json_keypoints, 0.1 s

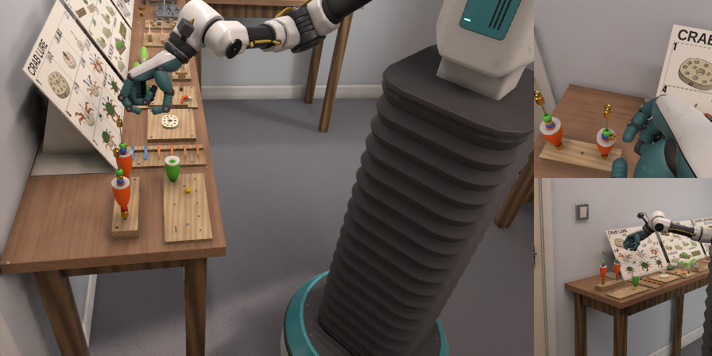R 507 -448 191, 32 35 -88, 72 -70 -2, 10, tips 18 29 106, 18 65 108, 7 44 74, -10 40 67, -22 39 60. Base. Camera 949 247 691, -61 -49 -62, -68 72 10
{"arm": {"points": [469.2, -489.9, 296.1, 496.7, -437.0, 190.9, 518.3, -458.0, 190.3], "thumb": [17.6, 29.1, 106.3], "index": [17.7, 64.7, 107.9], "middle": [6.6, 43.6, 74.1], "ring": [-10.1, 40.2, 66.5], "little": [-21.6, 38.9, 60.0]}, "base": [0.0, 0.0, 0.000]}

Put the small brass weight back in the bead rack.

{"arm": {"points": [477.9, -509.5, 266.9, 510.5, -447.9, 168.0, 533.5, -467.7, 167.9], "thumb": [17.6, 28.8, 106.4], "index": [17.9, 65.0, 107.3], "middle": [6.6, 43.6, 74.3], "ring": [-10.2, 40.3, 66.6], "little": [-21.4, 38.9, 60.1]}, "base": [0.2, 0.1, 0.000]}
